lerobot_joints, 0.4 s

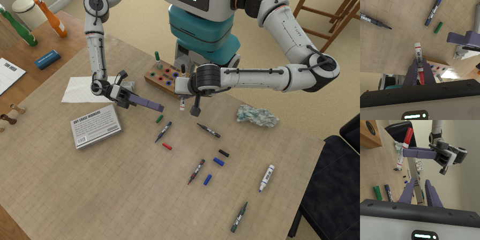R joints 85 8 -127 52 36 69 165, 500 133 996, -25 97 1, 34 8 94, 32. L joints 78 60 -74 112 110 -81 88, 389 166 969, -13 -46 -88, 63 -73 28, 16. Torso joints 367. Camera 698 436 1598, -31 -31 -90, -61 79 -7
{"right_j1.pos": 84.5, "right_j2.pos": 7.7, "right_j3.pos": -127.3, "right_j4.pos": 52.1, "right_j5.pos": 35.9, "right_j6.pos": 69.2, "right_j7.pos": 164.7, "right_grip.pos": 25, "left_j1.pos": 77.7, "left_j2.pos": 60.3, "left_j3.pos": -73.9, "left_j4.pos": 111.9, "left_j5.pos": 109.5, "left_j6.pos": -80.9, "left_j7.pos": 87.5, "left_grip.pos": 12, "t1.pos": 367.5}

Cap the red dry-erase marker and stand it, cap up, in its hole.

{"right_j1.pos": 81.0, "right_j2.pos": 9.4, "right_j3.pos": -124.1, "right_j4.pos": 46.6, "right_j5.pos": 40.9, "right_j6.pos": 69.8, "right_j7.pos": 165.9, "right_grip.pos": 25, "left_j1.pos": 69.0, "left_j2.pos": 49.8, "left_j3.pos": -74.3, "left_j4.pos": 104.0, "left_j5.pos": 133.6, "left_j6.pos": -75.5, "left_j7.pos": 93.4, "left_grip.pos": 0, "t1.pos": 366.9}
